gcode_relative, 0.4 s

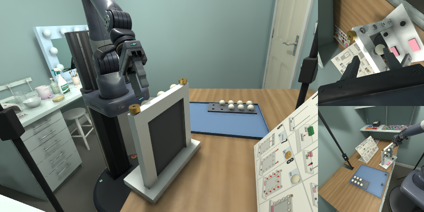R 484 -138 307, 56 -24 -79, -77 20 -61, 59. Base. Camera 843 -413 454, -66 62 -43, 72 68 -12

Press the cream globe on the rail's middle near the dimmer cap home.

G91 G1 X11.7 Y1.1 Z7.4 A0.8 B14.4 C6.3 S80.3
